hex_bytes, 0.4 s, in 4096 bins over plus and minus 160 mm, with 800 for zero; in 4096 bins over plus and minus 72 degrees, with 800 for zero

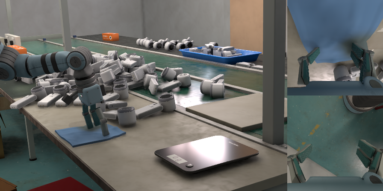R -345 315 507, 0 100 0, 29 0 96, 120. L -161 397 1283, 16 98 12, -46 -3 89, 93. Camera 1163, -1 23 97, 100 6 0

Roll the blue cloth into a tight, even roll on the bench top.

7FF8018008008008000008A0A2F6D281D8E87FE957
